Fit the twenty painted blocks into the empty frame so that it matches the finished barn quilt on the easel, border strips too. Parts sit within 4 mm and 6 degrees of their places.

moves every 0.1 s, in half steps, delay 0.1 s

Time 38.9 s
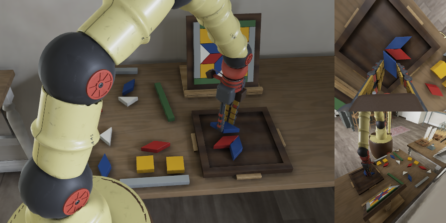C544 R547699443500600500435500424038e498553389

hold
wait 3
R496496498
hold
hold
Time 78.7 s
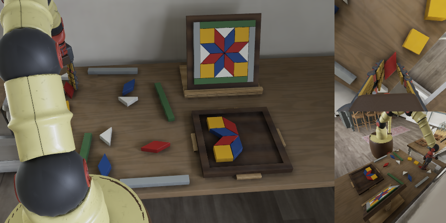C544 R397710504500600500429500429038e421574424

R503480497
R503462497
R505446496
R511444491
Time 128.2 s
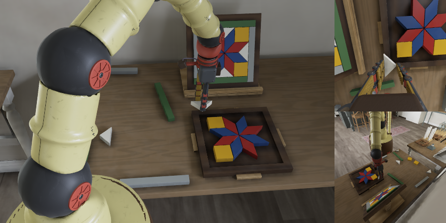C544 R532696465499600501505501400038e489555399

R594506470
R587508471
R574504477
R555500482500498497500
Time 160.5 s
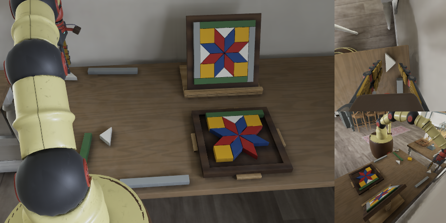C544 R392700527500600500502500600053e419589433

hold
hold
R503496497
R506496498
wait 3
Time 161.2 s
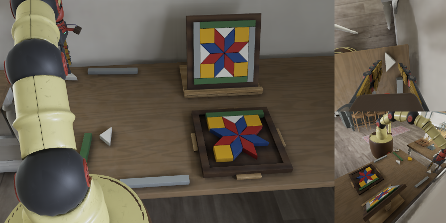C544 R392700527500600500502500600053e419589433

R502510499
R503526500
R503538500
R503534500
R503522497
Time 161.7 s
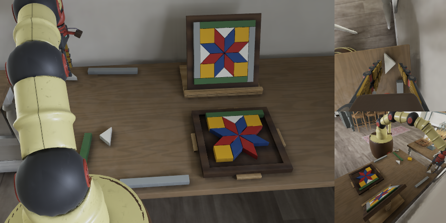C544 R392705528500600500502500600053e419593434

R502508496
hold
hold
hold
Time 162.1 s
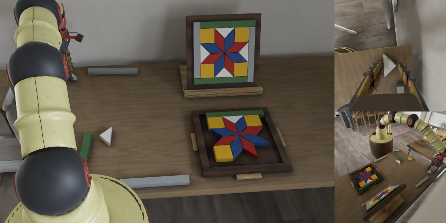C544 R392709528500600500502500600053e419595435

R502496499500502500479
hold
hold
hold
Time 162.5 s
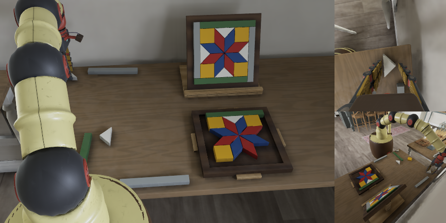C544 R392709528500600500503500600053e419595435

hold
hold
hold
hold
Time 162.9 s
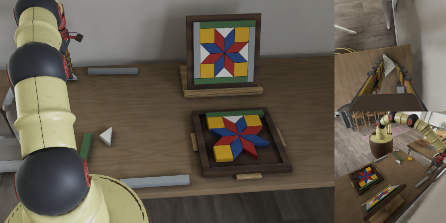C544 R392709528500600500503500600039e419595435

hold
R503496497501500502493
R503488497501500502504
R502472496
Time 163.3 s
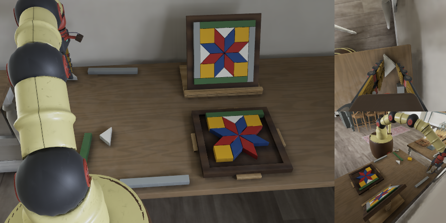C544 R392709528500600500503500600038e419595435

R503454495
R508442494
R520444486500504500500
R538458474499512498500
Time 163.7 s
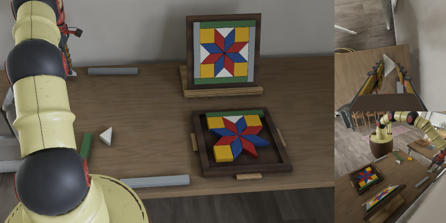C544 R393702528500600501503499600038e419589433

R560474459499518498500
R578486450498522501500
R588492444498524501500
R592496442499526498500
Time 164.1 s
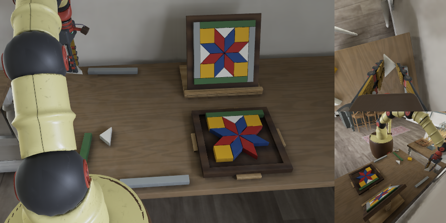C544 R404696520500600501515499599038e426576428

R590496443499526498500
R590498443499526498500
R593498443499526498500
R592498442499524498500
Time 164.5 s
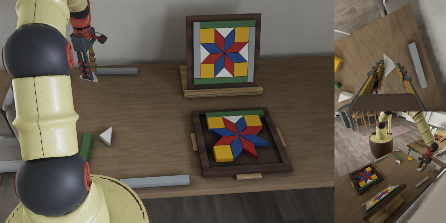C544 R424696508500600501533499594038e436565421

R592496442498524501500
R592496442498526501500
R592496442499526498500
R592496442499524498500
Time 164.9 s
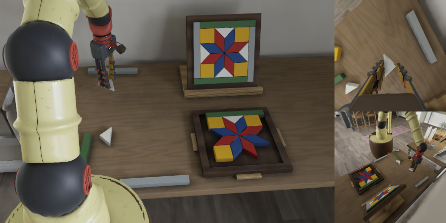C544 R443696496499600501551500586038e446558415

R592498442499524498500
R590496443499526498500
R589498441499526498500
R590496443499524498500
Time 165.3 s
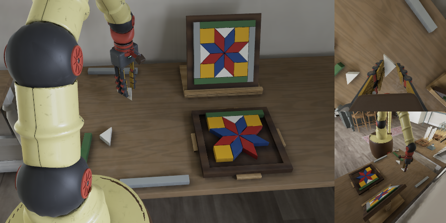C544 R461696485499600501564500577038e455552408

R592496442499524498500
R590498443499526498500
R589498441499526498500
R589496441499524498500
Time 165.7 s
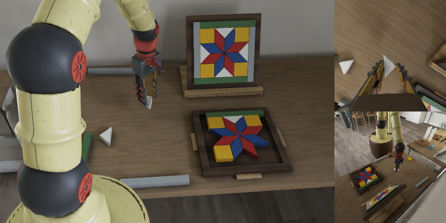C544 R483696472499600501579500561038e465549402

R590496443499524498500
R589498441499526498500
R587498442499526498500
R587496442499526498500
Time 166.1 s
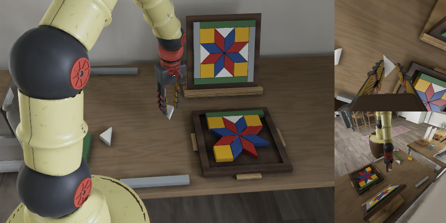C544 R502696460499600500589501545038e475547395

R587500442499526498500
R587502442500524497500
R587506442500524497500
R584506445499526498500
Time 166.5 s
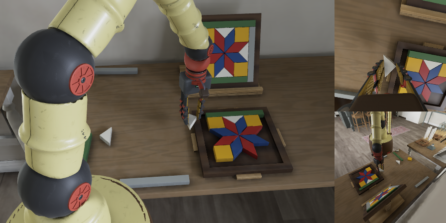C544 R522697447499600501596501528038e485547390

R572506452499524498500
R558504464499518498500
R538502474499514498500
R520500486
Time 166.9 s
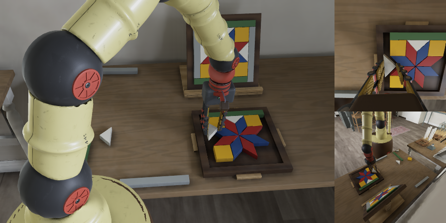C544 R538699437499600500599501511038e493549385

R505498493500502497500
hold
hold
hold
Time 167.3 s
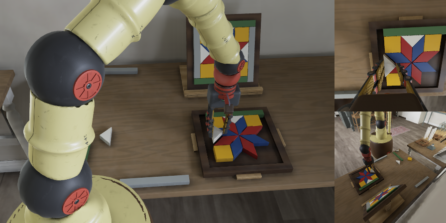C544 R540699436500600500600500508038e494549385

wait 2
R499496498
hold
R496496498
R494496499
hold
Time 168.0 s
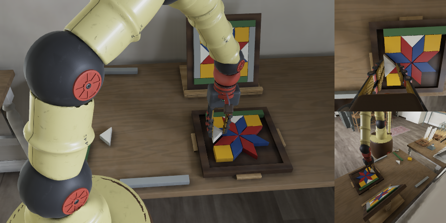C544 R540699436500600500600500508038e494549385

hold
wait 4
R499500496
R499506496
R499512496
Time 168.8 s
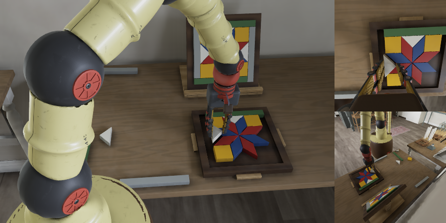C544 R540699436500600500600500508038e494549385

R499514498
R499512498
R499508498
R500504497
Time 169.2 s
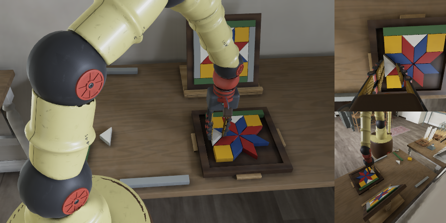C544 R540703436500600500600500508038e496551386

R503500497
R503500497
R502500499500500500510
R499498498500500500506
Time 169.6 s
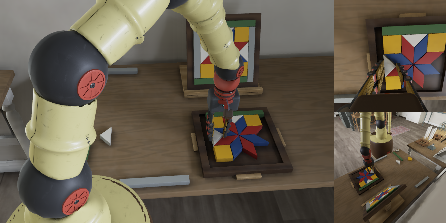C544 R541704436500600500600500508038e496552386

hold
hold
hold
hold
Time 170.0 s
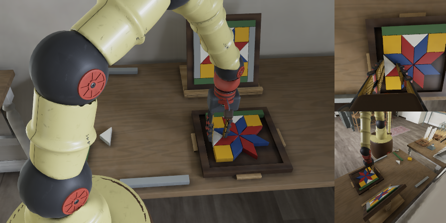C544 R541704436500600500600500508039e497552387

hold
hold
R499490498
R496482498
R484474500
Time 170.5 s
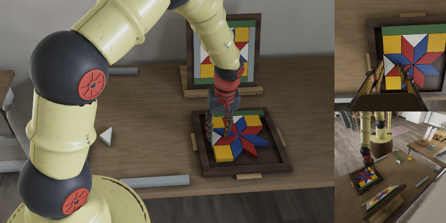C544 R541704436500600500600500508044e496552386

R466474502500496500526
R438478503500492500500
R415484507500488500500
R399490509500488500500
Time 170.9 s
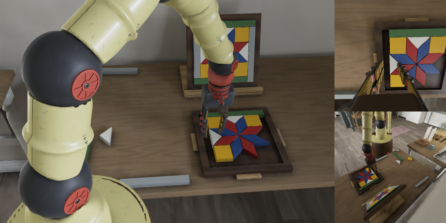C544 R534699436500600500599500511044e491548385

R392494510501488502500
R388496508500486503500
R388496511500486503500
R388498511501486502500
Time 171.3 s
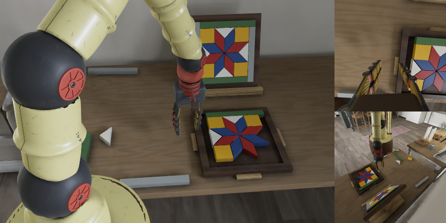C544 R512698439500600500598499520059e479544386

R388498511501486502500
R388496508500488503500
R388496511500488503500
R388498511501486502500
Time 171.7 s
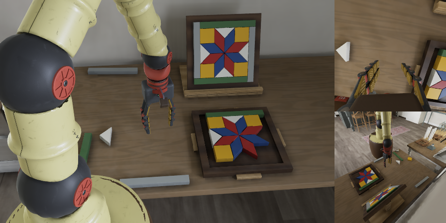C544 R488698441501600500595499530070e467541387

R387498509500486503500
R389496510500486503500
R391496511500486503500
R388498511500486503500
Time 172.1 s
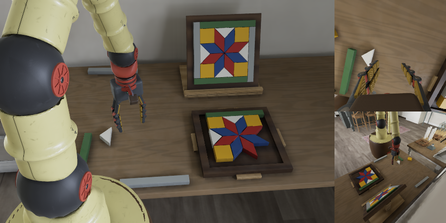C544 R464698444501600500592499539070e455540388

R388498511500488503500
R389498510500488503500
R391498511500486503500
R389500512501486502500
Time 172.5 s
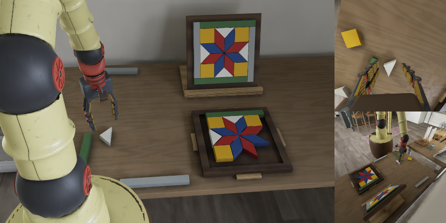C544 R440698446501600500588499548070e443540389

R391502511500486503500
R394504511500486503500
R402504512501488504500
R419504508501490504500
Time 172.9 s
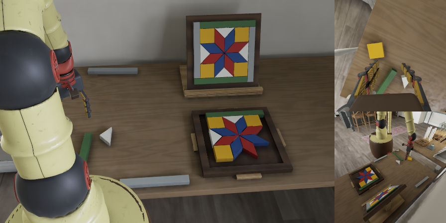C544 R419699448501600500583499556070e431543391

R441502506500490503500
R465500505
R486498501
R496496498501498502500
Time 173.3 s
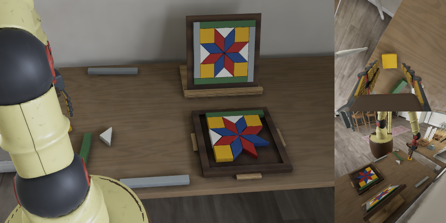C544 R402700450501600500579499562070e424545393

hold
hold
hold
hold
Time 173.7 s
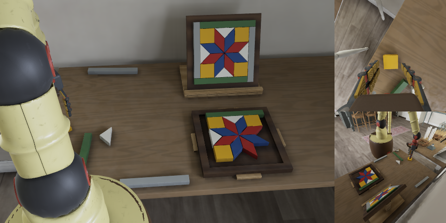C544 R401700450500600500578499563070e424545393

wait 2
R504498499
hold
R504498499
hold
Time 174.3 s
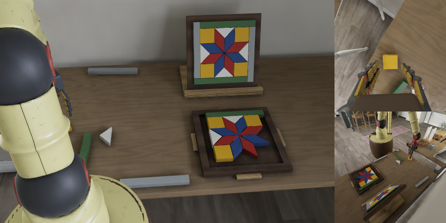C544 R402700450500600500578500563070e424545393

hold
R500510500
R498526501
R500536500
R500532500
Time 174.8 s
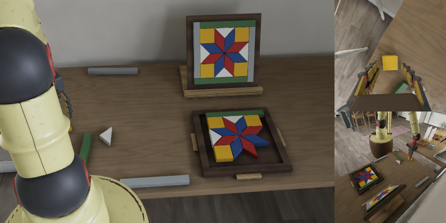C544 R402704451500600500578500563070e423547395

R502520499
R502508499
R503500497
hold
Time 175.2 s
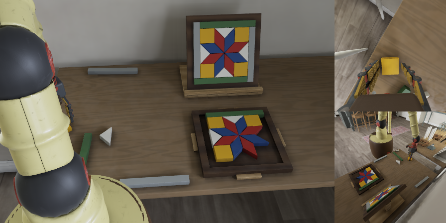C544 R401709451500600500578500563070e422551398

R502496499500502500478
hold
hold
hold
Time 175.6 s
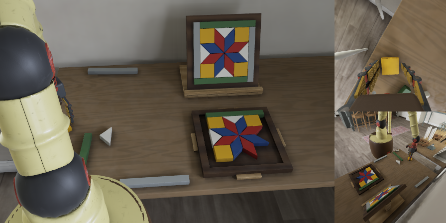C544 R401709451500600500579500562070e422551398

hold
hold
hold
hold
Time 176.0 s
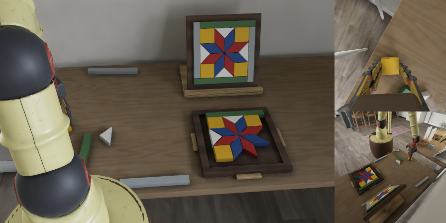C544 R401709451500600500579500562055e422551398

R502494499500500500493
R503480497
R503464497
R506450498501498502500
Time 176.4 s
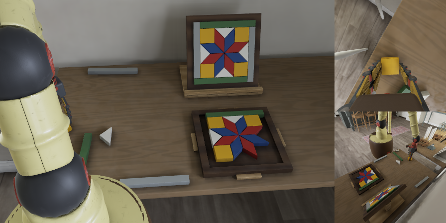C544 R401708451501600500579500562054e422550397

R513444497
R535452492498494501504
R558466489497490500500
R583482485500488500500
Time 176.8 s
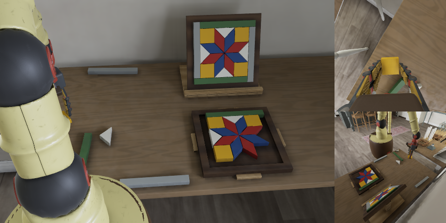C544 R405698450500600501577500564054e426543391

R600492481500486500500
R609498479499484498500
R610498480500482497500
R610498480500482497500
